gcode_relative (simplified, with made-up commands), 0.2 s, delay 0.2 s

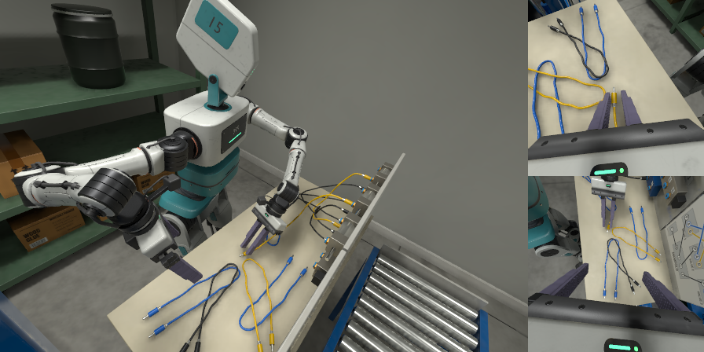R 259 -478 251, 22 35 -91, 85 -53 0, 128. L 338 -233 27, -29 -48 -83, -85 53 0, 25. Base. Camera 502 -760 764, -22 78 -59, 92 36 14

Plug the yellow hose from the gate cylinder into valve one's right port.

T2 G91 G1 X0.8 Y-0.7 Z-3.7
